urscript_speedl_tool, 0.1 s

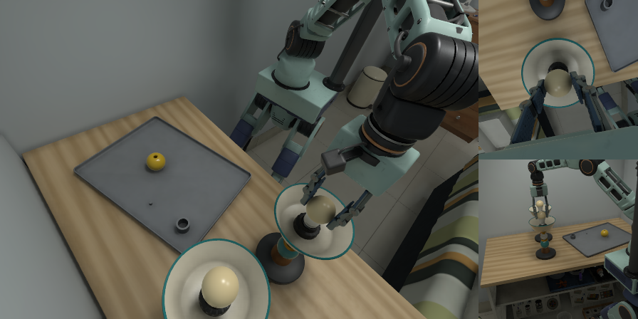R 224 380 231, -1 100 -1, -67 0 74, 52. Camera 667, 13 75 65, 99 -17 0

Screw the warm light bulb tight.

speedl(in_tool([0.000, 0.000, 0.000, -0.03, -0.01, 2.18]), a=5)
rq_move(169)
